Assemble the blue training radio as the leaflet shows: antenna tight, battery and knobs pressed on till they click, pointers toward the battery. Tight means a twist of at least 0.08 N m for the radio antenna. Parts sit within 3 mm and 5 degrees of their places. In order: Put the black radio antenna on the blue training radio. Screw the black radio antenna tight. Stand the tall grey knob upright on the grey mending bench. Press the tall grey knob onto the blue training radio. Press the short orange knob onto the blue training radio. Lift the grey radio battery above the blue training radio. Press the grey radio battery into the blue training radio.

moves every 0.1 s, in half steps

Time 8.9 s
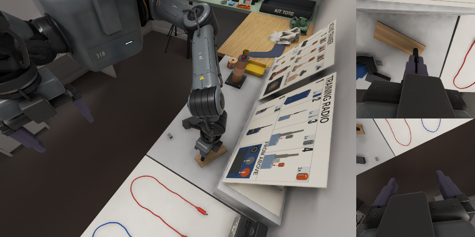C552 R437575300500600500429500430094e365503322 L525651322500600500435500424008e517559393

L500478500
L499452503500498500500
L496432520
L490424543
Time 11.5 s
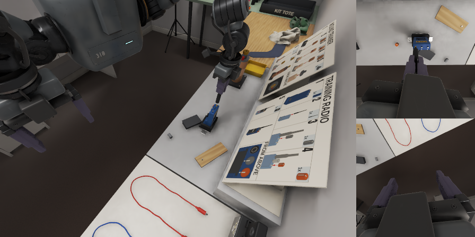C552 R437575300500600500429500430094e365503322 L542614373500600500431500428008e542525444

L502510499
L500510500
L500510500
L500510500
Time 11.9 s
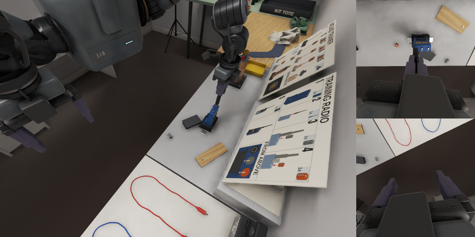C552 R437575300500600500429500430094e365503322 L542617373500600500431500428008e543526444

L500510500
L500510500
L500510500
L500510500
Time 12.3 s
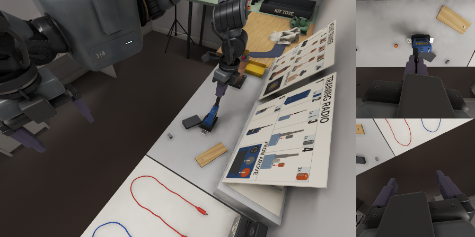C552 R437575300500600500429500430094e365503322 L542619373500600500431500428008e543527444

L500508500
L500504500
hold
hold
L499506498500550500500e493490498
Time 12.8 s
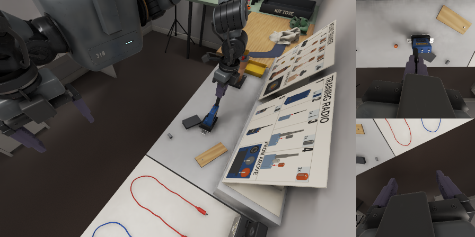C552 R437575300500600500429500430094e365503322 L542619373500600500428500431008e544528444

L499506498500600500500
L497506499500616500500
L497506499500618500500e497496499
L497506499500618500500
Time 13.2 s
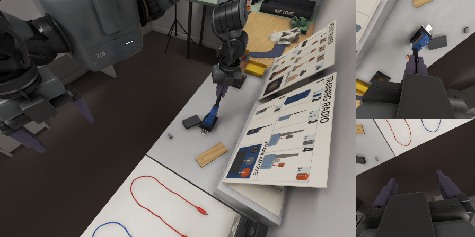C552 R437575300500600500429500430094e365503322 L542619372500600500401500511008e542525443

L497506499500618500500e504504499
L496506501500618500500
L498506501498618501500e503506503
L498506501500618500500
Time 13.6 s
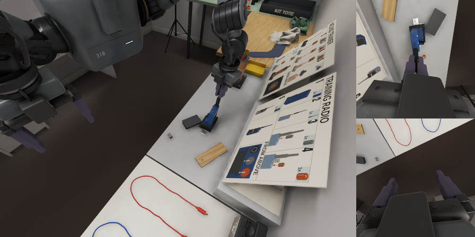C552 R437576300500600500429500430094e365503322 L542619373500600500445500583008e542525443

L497506499500618500500e502504499
L496506499500620500500
L498506501498620501500e501500502
L498506501498618501500e505506503
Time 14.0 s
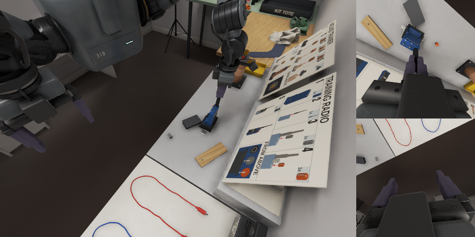C552 R437575300500600500429500430094e365503322 L542619373500600500531500595008e541524443

L498506501498618501500
L498506501500618500500e503504501
L496506501500618500500
L498506501498618501500e503506503
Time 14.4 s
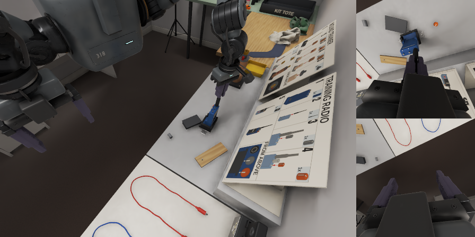C552 R437575300500600500429500430094e365503322 L542619373500600500593500537008e541524443

L498506501498620501500
L498506501500618500500e503502501
L498506501500618500500e504506501
L498506501501618502500
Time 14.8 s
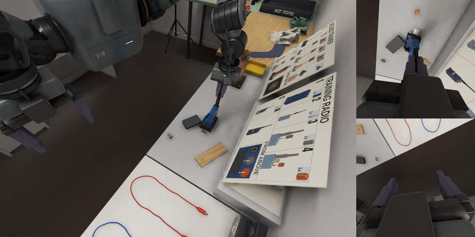C552 R437575300500600500429500430094e365503322 L542619373500600500587500451008e542524443

L498506501501620502500e503504501
L498506501500618500500
L498506501501614502510
L498506501501598502508
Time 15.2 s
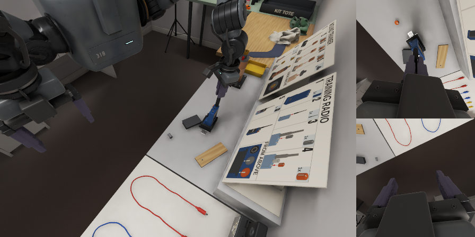C552 R437575300500600500429500430094e365503322 L542619373500600500520500402008e541523443

L498506501500576500500
L498506501500542500500
L500500500500514500500
hold
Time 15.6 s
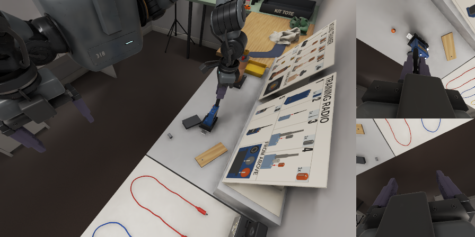C552 R437575300500600500429500430094e365503322 L542620373500600500493500400016e540522442

hold
hold
hold
L500500500500450500500
L500500500498402501500
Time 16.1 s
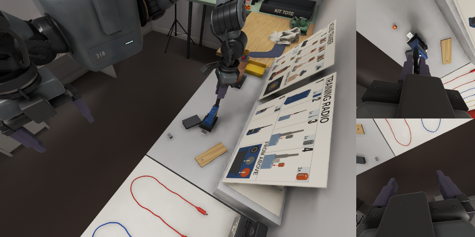C552 R437575300500600500429500430094e365503322 L542620373500600500519500402016e540523443

L500500500498386501500
L500498500500384500500e511516503
L498500501500384500500
L498500501500384500500
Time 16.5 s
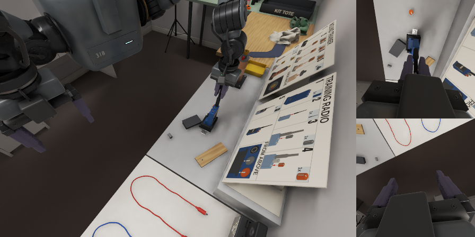C552 R437575300500600500429500430094e365502322 L542620373500600500588500452016e543527444

L498500501500382500500
L499500498500382500500e506516500
L499500498500384500500e497498499
L499500498500384500500e497496499
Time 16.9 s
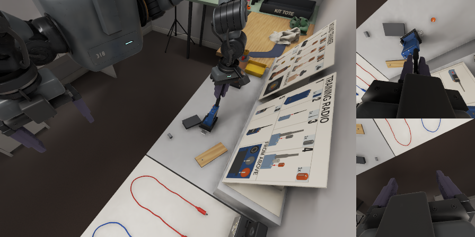C552 R437575300500600500429500430094e365503322 L542620373500600500592500538016e545530444

L499498498500384500500
L500500500500384500500e499498498
L500500500500384500500
L499498498500382500500e497496499
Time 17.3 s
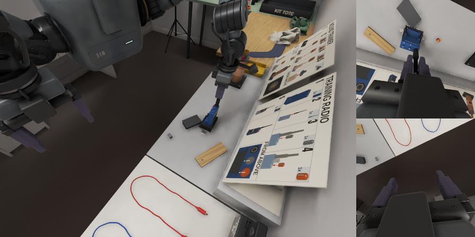C552 R437575300500600500429500430094e365503322 L542620373500600500529500596016e545531444

L500500500500382500500e496494499
L502498499500384500500
L502500499500384500500e499498498
L500500500500384500500
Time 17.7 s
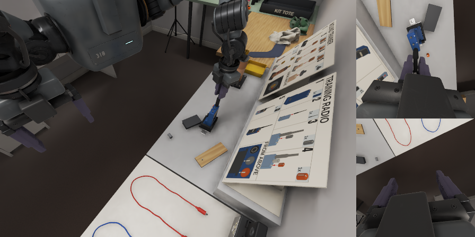C552 R437575300500600500429500430094e365503322 L542619372500600500444500583016e545530444

L499498498500384500500e499498498
L502500499500382500500e497496499
L502498499500382500500
L501500502501384502500e498498501
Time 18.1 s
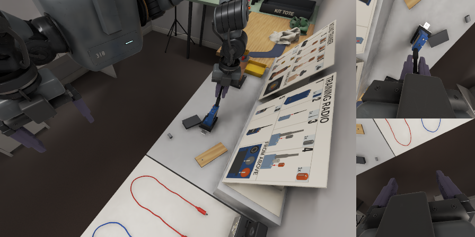C552 R437575300500600500429500430094e365503322 L542619372500600500402500519016e545531444

L501500502500384500500e496494501
L500498500500386500484
L500500500500398500500e507512502
L500500500500420500500e498492501
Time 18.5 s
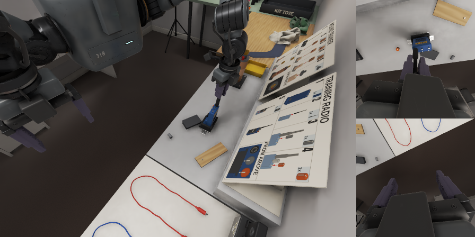C552 R437575300500600500429500430094e365503322 L542619373500600500425500434016e545532444

L500500500500454500500
L500500500500492500500
L500500500500548500500e494488500
L500500500500594500500
